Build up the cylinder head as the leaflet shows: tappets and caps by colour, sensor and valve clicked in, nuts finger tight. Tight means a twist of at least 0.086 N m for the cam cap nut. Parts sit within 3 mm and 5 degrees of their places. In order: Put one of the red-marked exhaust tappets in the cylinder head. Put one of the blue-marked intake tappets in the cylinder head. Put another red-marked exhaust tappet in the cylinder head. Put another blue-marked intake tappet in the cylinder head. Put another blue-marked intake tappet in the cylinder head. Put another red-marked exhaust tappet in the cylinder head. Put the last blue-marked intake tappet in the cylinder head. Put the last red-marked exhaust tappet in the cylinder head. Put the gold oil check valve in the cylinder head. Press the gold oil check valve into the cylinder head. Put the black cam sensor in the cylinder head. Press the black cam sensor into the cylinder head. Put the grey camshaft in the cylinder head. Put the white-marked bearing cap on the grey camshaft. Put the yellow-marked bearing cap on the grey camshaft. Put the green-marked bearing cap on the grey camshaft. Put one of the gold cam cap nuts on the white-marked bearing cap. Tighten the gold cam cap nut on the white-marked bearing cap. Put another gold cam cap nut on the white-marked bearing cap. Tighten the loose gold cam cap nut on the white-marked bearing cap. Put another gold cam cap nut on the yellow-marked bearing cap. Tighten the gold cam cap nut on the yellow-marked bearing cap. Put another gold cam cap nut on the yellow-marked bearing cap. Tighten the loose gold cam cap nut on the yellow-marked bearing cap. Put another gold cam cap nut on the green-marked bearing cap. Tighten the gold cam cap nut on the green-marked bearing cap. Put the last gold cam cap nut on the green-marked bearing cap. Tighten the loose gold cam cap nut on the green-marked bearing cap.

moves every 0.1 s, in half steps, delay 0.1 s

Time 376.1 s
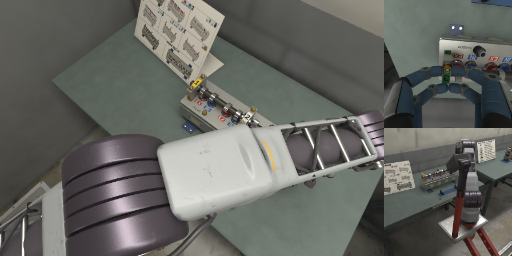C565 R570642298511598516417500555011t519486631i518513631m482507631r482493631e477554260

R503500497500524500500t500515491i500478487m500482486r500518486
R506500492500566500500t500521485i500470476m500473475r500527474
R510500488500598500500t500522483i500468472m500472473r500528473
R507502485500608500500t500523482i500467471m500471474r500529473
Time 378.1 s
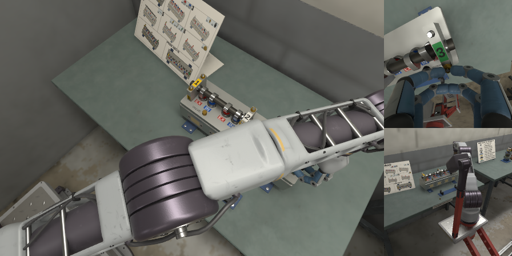C565 R563642291482598492540500409007t516488630i518512631m482505629r482495629e486569266

R497502519500622503500
R503502518502622501500t502523483i499466469
R506502518500620500500
R511502515500620500500
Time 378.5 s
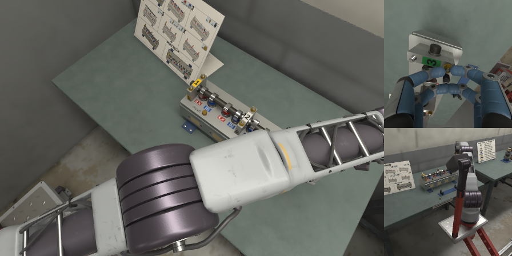C565 R563642296483598509455500411007t517489631i518512631m482505629r482495629e486567263

R513504513502618501500t501519485i499469473m500475478r500526478
R509504508503582500500t500508495i499484491m500488493r500513493
R503504503500536500500t500499500i500499500m500499500r500501500
R500504500500508500500t499499500i500501500m500501500r500499500
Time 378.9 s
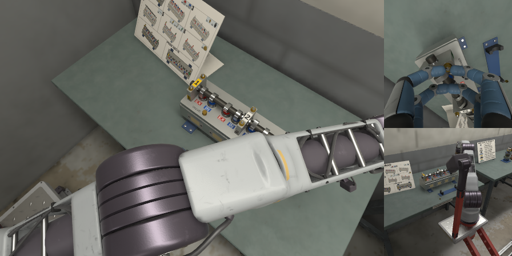C565 R565641298492598518409500459007t518489631i518512632m482505629r482495629e482561260

Rt500499500
R500504500t500498500i500502500m500500499r500500499
Rt499497501i500503500m500501499r500499499
Rt499493500i500507500m500506500r500494500
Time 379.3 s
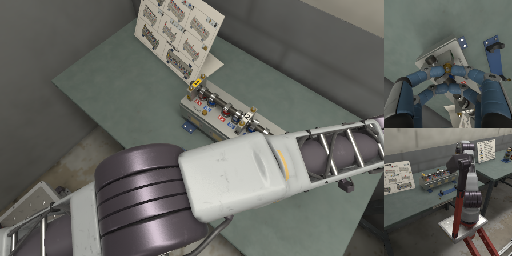C565 R565642298492598518408500460011t518486631i518514631m482507629r482493630e482561260

Rt500490501i500507500m500511501r500489501
Rt501494499i500504499m500511501r500490501
Rt501499499m500507501
Rt500502499r500497500
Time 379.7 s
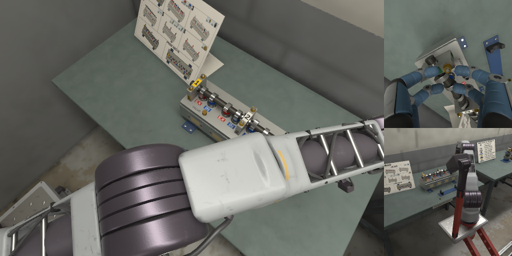C565 R565642298492598518408500460026t518478631i518520631m482517630r482483630e482561260

Rt500503500
Rt500502500
Rm500501500
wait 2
R494498495500450500500
R489496491500402500500
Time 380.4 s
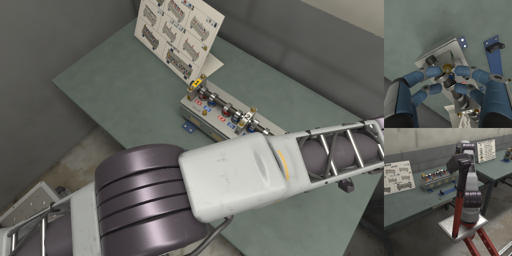C565 R565642298492598518408500460023t518481630i518520631m482519630r482481630e482561260

R489496488500382500500
R490494487500380500500
R493494484500380500500
R496496483498380499500
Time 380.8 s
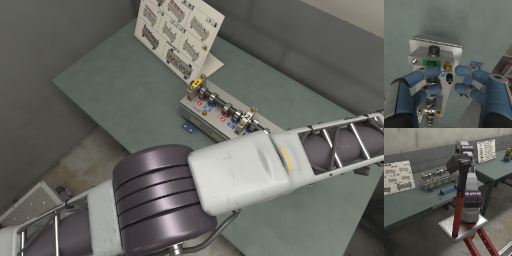C565 R563641295482598508463501407023t518481630i518520631m482520630r482481630e485567263

R500498482498380499500
R506500484499380502500
R510500485499380502500
R512500489500380500500
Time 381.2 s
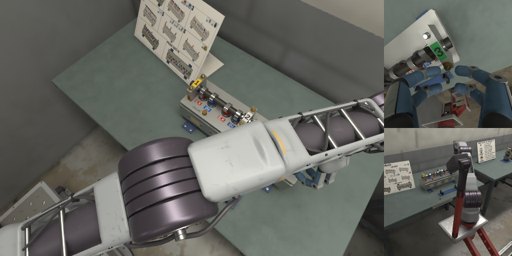C565 R563640291483598491547500412023t518481630i518520631m482520630r482481630e486569266

R513498490500380500500
R516500493498380499500
R518500497498380499500
R517498501500380500500
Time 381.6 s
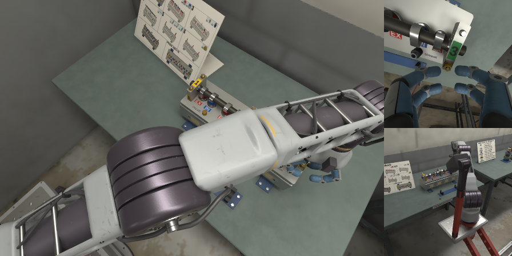C565 R567640289496598481598500480023t518481630i518520631m482520630r482481630e482565268

R516500506500380500500
R515500507500380500500
R512500510500382500500
R511500512500386500500
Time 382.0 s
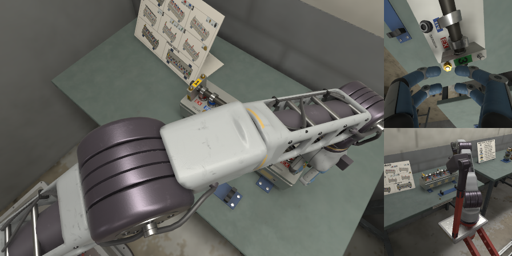C565 R570640290512598484578500563023t518481630i518520631m482520630r482481630e478557266

R506500515501388498500
R504502517501390498500i500499500
R500504516500390500500t500504500i500496500m500496500r500504500
R500506516500390500500t500505500i500495500m500495500r500505500
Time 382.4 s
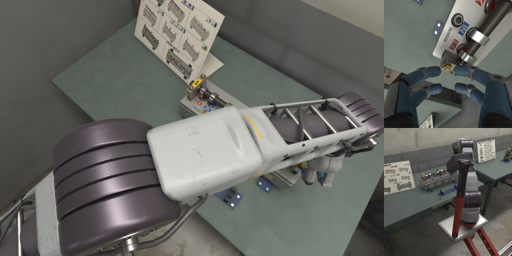C565 R572641293520598499507500600023t518481630i518520631m482520630r482481630e475553263

R496504515500390500500i500495500m500495500
R491504514500390500500t500503500i500495500m500495500r500505500
R491504511500408500500t500503500i500495500m500495500r500505500
R496504505501448498500t500498500i500495500m500495500r500505500
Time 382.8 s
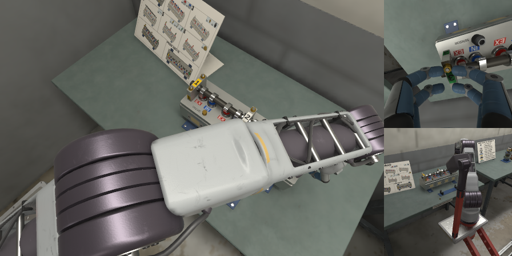C565 R571642297515598513433500575012t518486631i518514631m482514630r482486630e476553261

Ri500499500m500495500r500505500
R500502500500498500500m500495500r500505500
Ri500501500m500495500r500505500
Rt500504499i500495498m500497498r500503498
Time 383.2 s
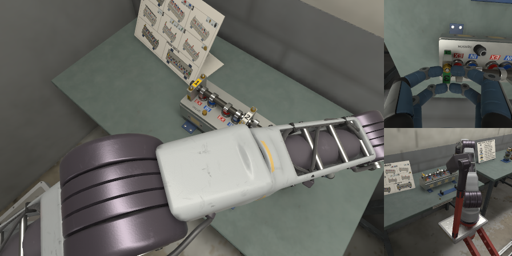C565 R570642298512598517418500558012t518484631i518512631m482508631r482492631e477554260

R503500497500516500500t500513493i500482489m500485489r500515489
R506500492500558500500t500520487i500472478m500475477r500525477
R509500489500592500500t500521485i500468472m500471473r500528473
R507500485500606500500
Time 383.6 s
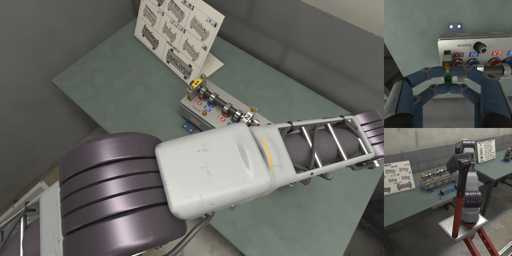C565 R571642297514598514430500571007t518488629i518511630m482506629r482494629e476553261

R506500484500610500500t501522484i500466471m500471475r500529475
R501500483500610500500i500466470
R499502483500610500500m500471474
R494502485500610500500
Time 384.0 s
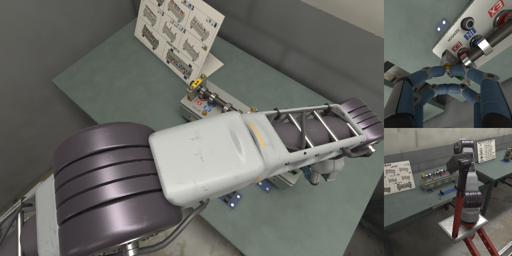C565 R573642293520598500501500600007t519488630i518512631m482505629r482495629e475553263

R492502485500612500500
R487502487500616500500
R485502490500618500500
R482502493500620500500
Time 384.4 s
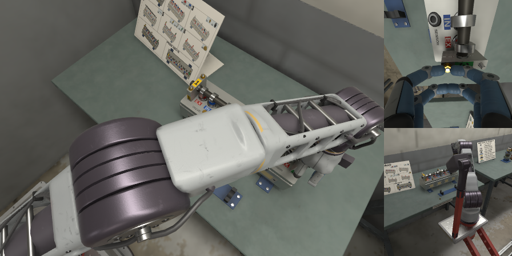C565 R571642289514598485574500568007t520488630i518512631m482505629r482495629e477557266

R481502497502620501500
R483502501502620501500
R482502506500620500500
R484502510500622500500i500466468r500529473
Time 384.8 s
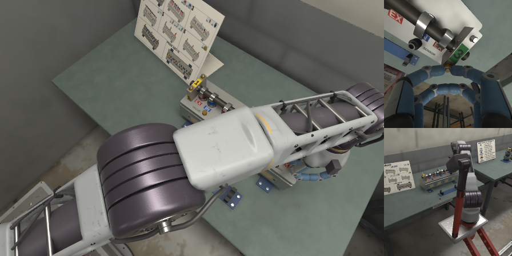C565 R567642288498598481599500487007t520488630i518511631m482505629r482495629e482564267

R487502513502622501500
R490502515502620501500
R493502518502620501500
R497502519500620500500
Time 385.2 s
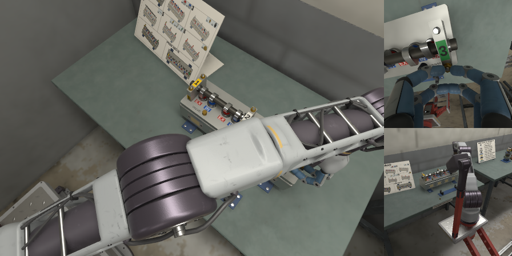C565 R563642291483598490553500415007t520488630i518512632m482505629r482495629e485569266

R499502520500620500500
R505502519502620501500
R509502518503622500500
R511502515501622498500
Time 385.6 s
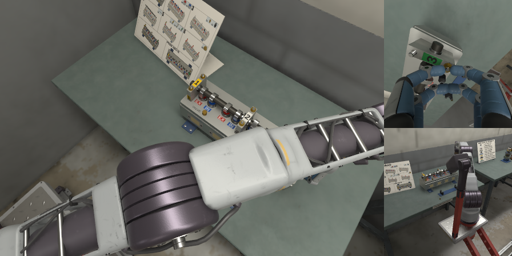C565 R563642295481598506470500405007t520488630i518512631m482505629r482495629e486567263

R514502512500620500500i501467470m500472475r500528475
R512502507502590501500t499511494i501481488m500484490r500516490
R506502502503542500500t500500499i500499500m500499500r500501500
Rt500499500i500501500m500499500r500501500
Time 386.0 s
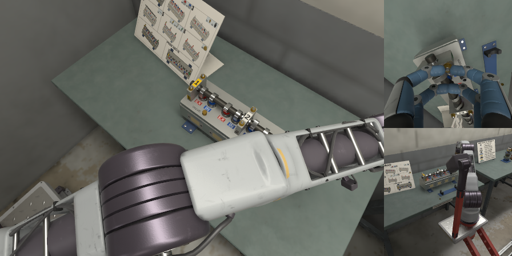C565 R565642298491598518410500456007t520488630i518511632m482505629r482495629e483561261

R500504500500500500500m500500499r500500499
Rt500499500i500501500m500500499r500500499
Rt500498500i500502500m500501499r500499499
Rt500494500i500506500m500505499r500495499
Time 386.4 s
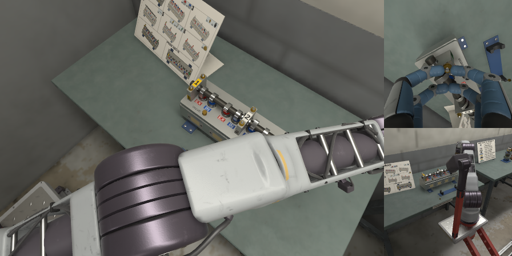C565 R565642298492598518408500460009t520487630i518512631m482507630r482494630e482561260

Rt500489501i500509499m500511500r500488500
Rt499493500i500506499m500511501r500489501
Rt499498500i500502500
Rt499503500
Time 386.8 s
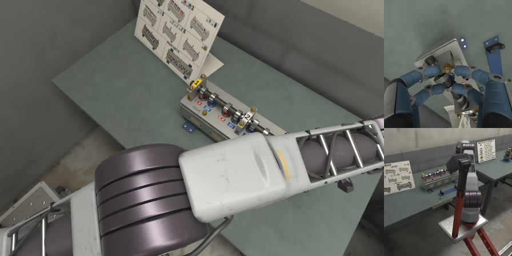C565 R565642298492598518408500460026t519477631i518520631m482516630r482484630e482561260

hold
Rr500499500
hold
hold
R495498496500452500500
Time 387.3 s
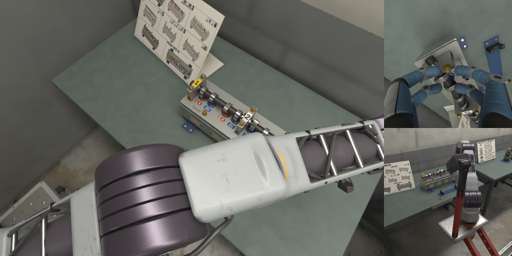C565 R565642298492598518408500460023t518480631i518520631m482519630r482481630e482561260

R489496491500404500500
R489496488500382500500
R489494485500380500500
R493496484500380500500
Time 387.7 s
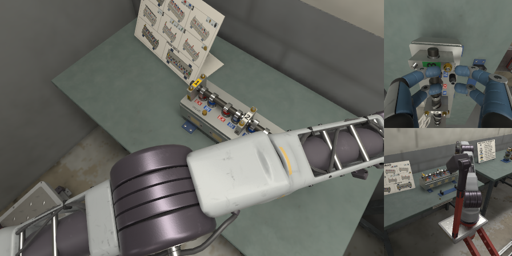C565 R563641296483598510453501412023t518480631i518520631m482519630r482481630e485565262

R497494482498380499500
R501496483498380499500
R506498484499380502500
R510502485499380502500
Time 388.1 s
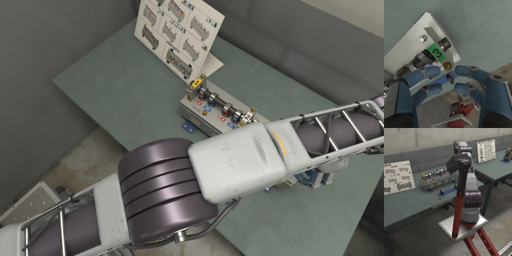C565 R563640292482598493537500407023t518480631i518520631m482519630r482481630e486569265

R510502488500380500500
R513498490498380499500
R516498493498382499500
R517500499500382500500
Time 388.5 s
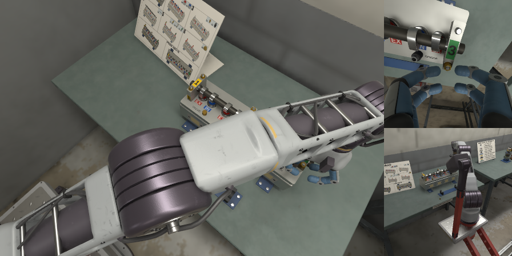C565 R566641289494598481595500469023t518480631i518520631m482519630r482481630e483566267

R517500501500380500500
R516500506500380500500
R515498507500380500500
R515498510500382500500
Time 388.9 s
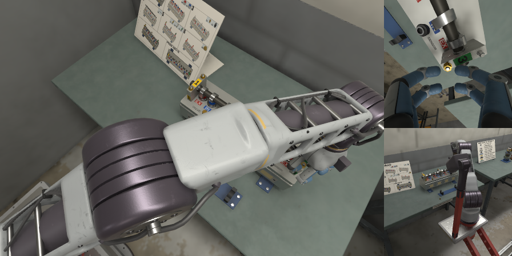C565 R570641289510598483585500553023t518480631i518520631m482519630r482481630e479559267

R511500512500386500500
R506502515501388498500
R504504517501390498500t500501500i500499500m500499500
R503504515500390500500t500504500i500495500m500496500r500504500
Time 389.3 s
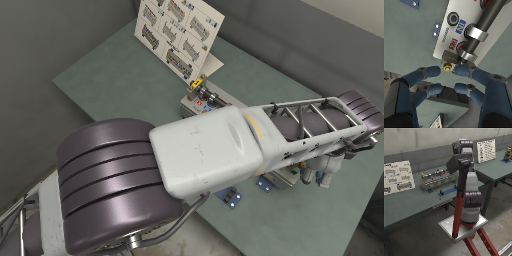C565 R572641293519598497518500598023t518480631i518520631m482519630r482481630e476554264

R498506514500390500500t500505500i500495500m500495500
R494504513500392500500t500504500i500494499m500495500r500505500
R491504514500392500500t500503500i500494499m500495500r500505500
R493504512500406500500t500503500i500495500m500495500r500505500
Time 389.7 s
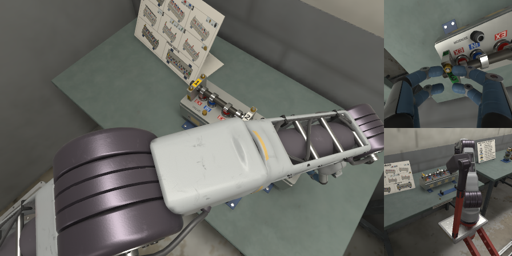C565 R571642296516598511443500582012t518485631i518514631m482514631r482485630e476553261

R495502506501448498500t500503500i500495500m500495500r500505500
Rt500504500i500501500m500495500r500505500
R500502500500498500500t500499500i500501500m500495500r500505500
Rm500495500r500505500
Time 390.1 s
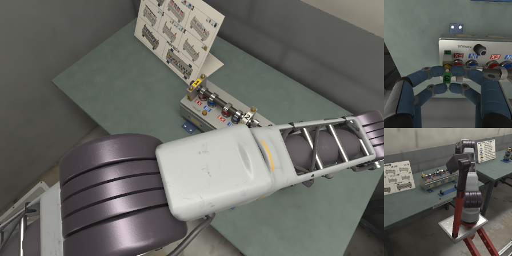C565 R570642297512598516419500559008t518488631i518512631m482508631r482491630e477554260

Rt500502498i500495498m500497498r500503498
R501502498500516500500t500513493i500482489m500485489r500515489
R506500492500558500500t500520486i500472478m500475477r500525478
R507500488500592500500t500523482i500468472m500471472r500528473
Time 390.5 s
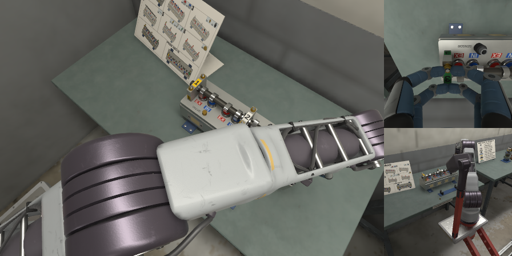C565 R571642297513598515425500566007t518488630i518512630m482505629r482495629e477554260

R507500485500606500500m500472474r500528475
R504500485500610500500t501523482i500467471m500471473
R500500484500610500500m500471474
R497502485500610500500
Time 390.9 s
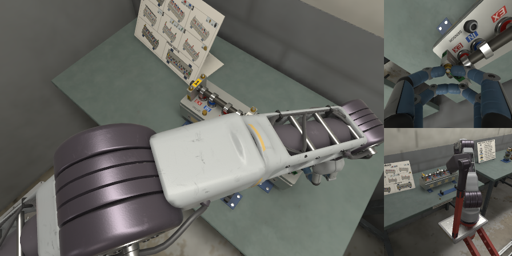C565 R573642294520598502492500600007t519489631i518512631m482505629r482495628e476553262

R494502485500612500500
R490502487500612500500
R488502490500614500500
R486502491500618500500
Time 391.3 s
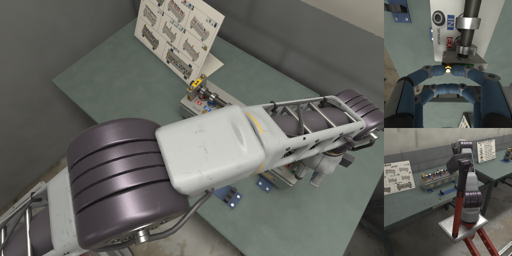C565 R571642290515598487567500575007t520489631i518513631m482505629r482494629e477556265

R484502494500620500500
R483502499500620500500
R483502501500620500500
R484502507500622500500
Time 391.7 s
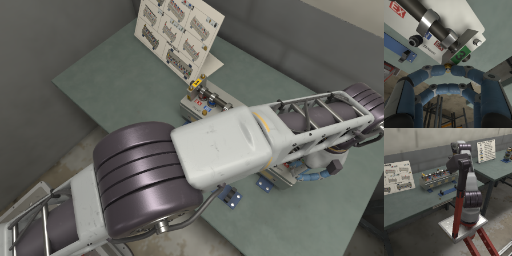C565 R567642288500598480600500498007t520489631i518512631m482505629r482494629e481562267

R485502508502622501500
R487502513502620501500t498523482i501466469r500529474
R490502515502620501500
R493502515502620501500
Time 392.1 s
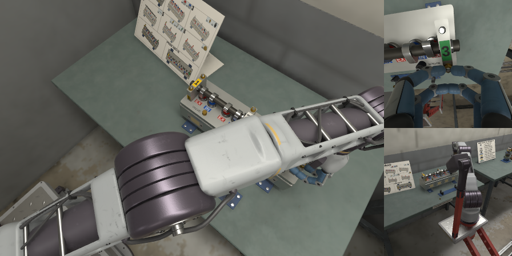C565 R563642290485598488562500422007t518489631i518513631m482505629r482494629e485568267

R496502517502620501500
R499502517500620503500
R501502517500620503500
R506502515500620500500
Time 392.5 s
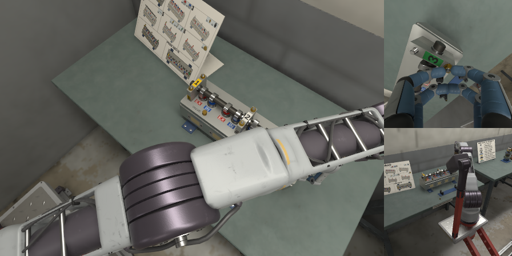C565 R563642294481598504480500402007t517489631i518513631m482505629r482495629e486569264

R508502515500622500500
R511502512502620501500t502522483i500467471m500472475r500528476
R509502508502590501500t501511493i500481488m500484489r500515490
R505502504502544501500t499500500i500499500m500499500r500501500
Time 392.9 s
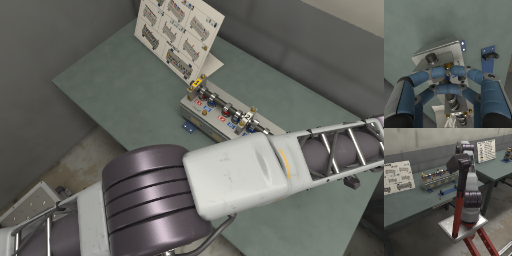C565 R565642298490598517413500451007t518489631i518512631m482505629r482495629e483563261

Rt499499500i500501500m500499500r500500501
Rm500501500r500499500
Rt500498500i500501500
Rt500498500i500502500m500501499r500499499
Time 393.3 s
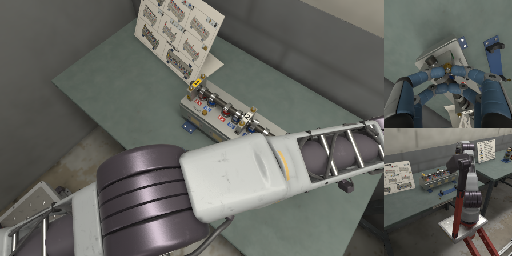C565 R565642298492598518408500460009t517488631i518513631m482506630r482493630e482561260

Rt500493501i500506499m500505499r500495499
Rt501490500i500508499m500511500r500489500
Rt501493500i500505500m500511501r500490501
Rt501498499i500501500m500508501r500493501
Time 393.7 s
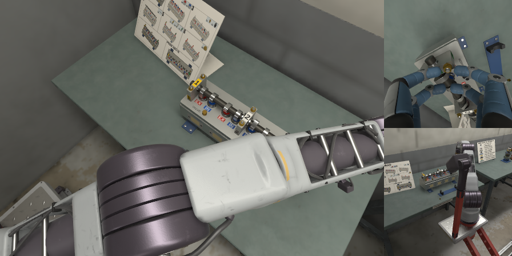C565 R565643298492598519408500460024t517479631i518519631m482513630r482486629e482561260

Rt501502500
hold
hold
R498500499498492499500
R494498495498452499500
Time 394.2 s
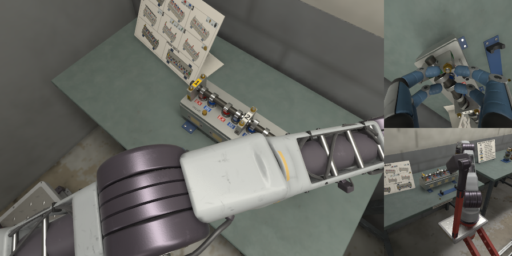C565 R565643298492598519408500460023t518480631i518520631m482519631r482481630e483561260

R489496491500408500500
R489496488500384500500
R490494487500380500500
R493494484500380500500
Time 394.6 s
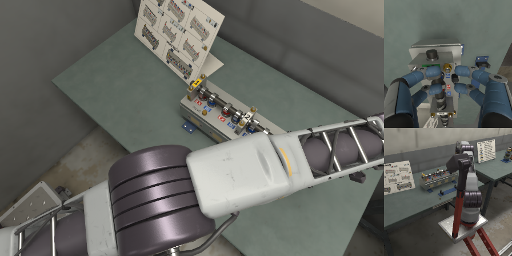C565 R564642296484598511443500418023t518480631i518519631m482519631r482481630e485565262

R499496483500380500500
R501496483500378500500
R506500484500378500500
R508500484498380499500
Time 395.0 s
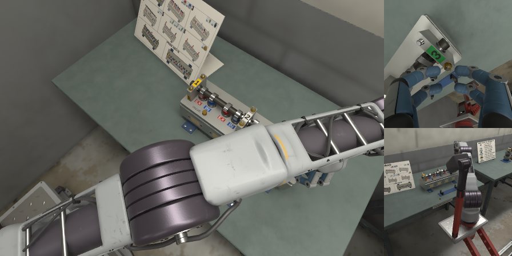C565 R563641292481598495528501404023t518480631i518519631m482519631r482481630e486569265

R512500486498380499500
R515498492498380499500
R516500493499380502500
R517500499500380500500
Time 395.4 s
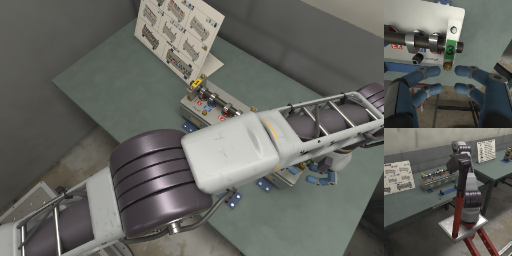C565 R566641289492598482592500460023t518480631i518519631m482519631r482481630e483566267

R517500501500378500500
R516498506498378499500
R516500508498380499500
R514498512500382500500
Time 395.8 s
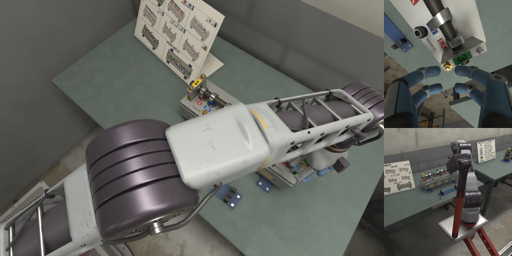C565 R570641289509598482589500545023t518480631i518519631m482519631r482481630e479559267

R510500513500384500500
R506502515500388500500
R504504517500390500500t500502500i500499500m500499500
R500506516500390500500t500505500i500496500m500496500r500504501
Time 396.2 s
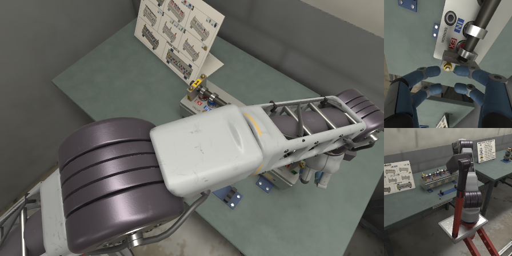C565 R572641292519598495525500597023t518480631i518519631m482519631r482481630e476554264

R497504513500390500500t500506500i500495500m500495500
R494504513500390500500i500495500m500495500r500505500
R493506515500390500500t500503500i500495500m500495500r500506500
R491504511500406500500t500503500i500495500m500495500r500505500
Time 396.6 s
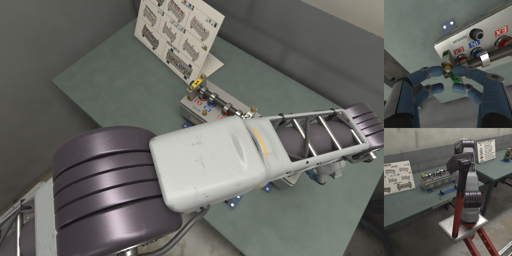C565 R572642296517598510448501586013t518486631i518515631m482515631r482485631e476553261

R495502506503448500500t500498500i500495500m500495500r500505500
R499502502502484501500i500500499m500495500r500506500
R500502500500498500500i500501499m500495500r500505500
Rt500501499i500499499m500497499r500502499
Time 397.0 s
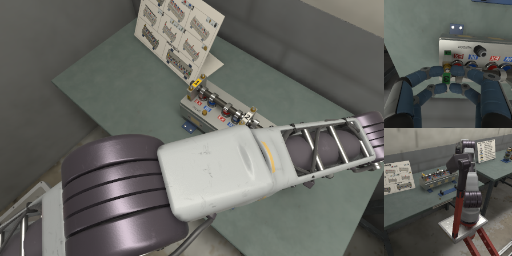C565 R570642298511598517417500556011t518485631i518512631m482509631r482491631e477554260

Rt500509495i500487494m500490493r500510493
Rt500517489i500475483m500479482r500521482
Rt500522484i500468472m500472473r500529472
Rr500528474
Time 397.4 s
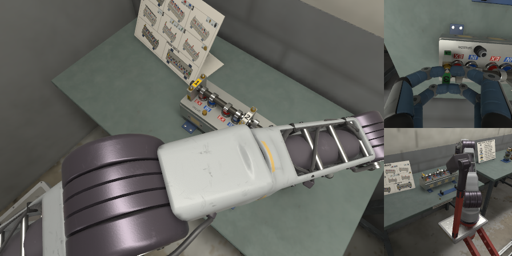C565 R570643298511598517417500556007t518488630i518511630m482505628r482495629e477554260

Rt500522483i500467471m500471475r500529474
R503500497500516500500
R506502492500556500500t501522483i500466470
R509502489500592500500
